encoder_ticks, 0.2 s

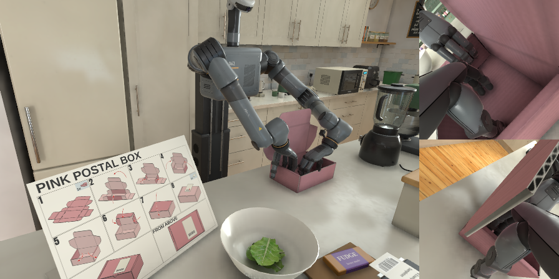R joints 93 49 -133 93 -11 24 77, 488 -82 962, 1 -10 -99, -7 99 -10, 53, tips 17 2 125, 26 72 124, 6 71 124, -14 67 121. L joints 38 36 -47 86 85 -71 -66, 526 67 934, 1 -1 -100, 25 97 -1, 61, tips 17 -7 123, 27 -85 125, 6 -85 124, -16 -85 121. Torso joints 813. Base. Camera 1090 -870 1448, -76 55 -35, 57 82 2
3106,2609,534,3111,1928,2320,2928,53,17,2,125,26,72,124,6,71,124,-14,67,121,2483,2452,1515,3031,3017,1235,1293,61,17,-7,123,27,-85,125,6,-85,124,-16,-85,121,813,0,0,2048

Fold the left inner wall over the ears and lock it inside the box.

3104,2609,535,3105,1930,2325,2926,52,17,2,125,26,69,124,6,71,124,-14,67,121,2481,2446,1513,3016,3020,1238,1280,60,16,-9,124,27,-85,125,6,-85,124,-16,-85,121,813,0,0,2048
